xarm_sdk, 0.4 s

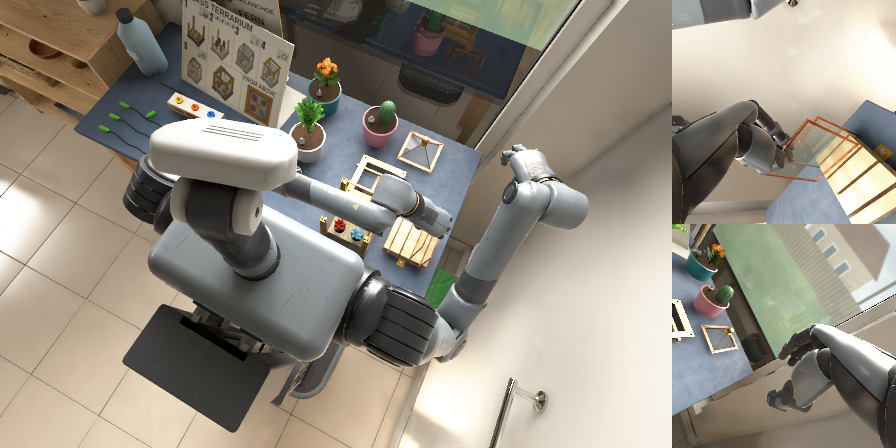R 543 -341 1173, 33 -7 -94, 80 54 24, 51, tips 17 13 123, 27 80 124, 6 80 124, -13 40 66. L 390 -240 1040, 35 -12 -93, 5 99 -11, 0, tips 16 -38 123, 24 -52 125, 6 -52 124, -13 -41 57. Base. Camera -15 -147 1924, 31 14 -94, 47 -88 3
right.set_servo_cartesian([543.2, -341.0, 1173.5, 165.6, 13.9, 120.5])
right.set_gripper_position(448)
right.move_thumb(16.8, 13.1, 123.4)
right.move_index(26.6, 80.1, 124.4)
right.move_middle(5.6, 80.2, 124.4)
right.move_ring(-13.1, 40.0, 66.3)
left.set_servo_cartesian([389.9, -240.0, 1039.8, -173.3, 20.8, 179.4])
left.set_gripper_position(0)
left.move_thumb(16.4, -38.1, 123.1)
left.move_index(23.9, -51.5, 125.2)
left.move_middle(5.6, -51.8, 123.6)
left.move_ring(-13.4, -41.5, 56.9)
base.move(0.0, 0.0, 0.0)

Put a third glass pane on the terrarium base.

right.set_servo_cartesian([542.9, -340.9, 1173.6, 165.6, 14.1, 120.6])
right.set_gripper_position(451)
right.move_thumb(16.8, 12.5, 123.4)
right.move_index(26.3, 80.5, 124.3)
right.move_middle(5.6, 79.9, 124.4)
right.move_ring(-13.3, 40.1, 65.7)
left.set_servo_cartesian([369.0, -199.5, 1129.5, -173.5, 20.8, 161.2])
left.move_thumb(20.6, -65.1, 111.2)
left.move_index(22.9, -34.9, 118.0)
left.move_middle(5.6, -41.7, 116.9)
left.move_ring(-13.4, -43.2, 56.2)
